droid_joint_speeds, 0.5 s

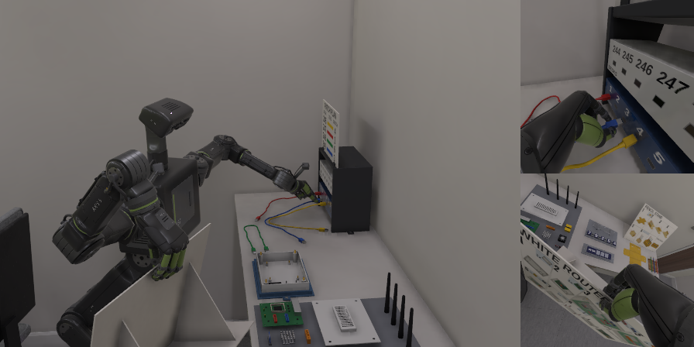R joints 159 77 -114 66 90 -115 -13, 320 -590 374, -27 1 -96, 96 0 -27, 0, tips 15 36 124, 20 49 125, 4 48 124, -12 46 122, -28 48 109. L joints 69 94 -89 110 26 -73 156, 415 619 80, 64 22 -74, 27 -96 -5, 2, tips 16 -36 124, 16 -59 125, 7 -46 62, -10 -43 56, -22 -42 51. Torso joints 347. Base. Camera 789 -1472 905, -27 91 -32, 96 28 -2

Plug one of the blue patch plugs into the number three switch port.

[0.00, 0.00, 0.00, 0.00, 0.00, 0.00, 0.00, 1.00, 0.000, 0.000, 0.000, 0.000, 0.000, 0.000, 0.000, 0.000, 0.000, 0.000, 0.000, 0.000, 0.000, 0.000, 0.000, 0.00, -0.06, 0.01, -0.07, 0.01, -0.03, 0.01, 1.00, 0.000, 0.000, 0.000, 0.000, 0.000, 0.000, 0.000, 0.000, 0.000, 0.000, 0.000, 0.000, 0.000, 0.000, 0.000, 0.000, 0.000, 0.000, 0.000]
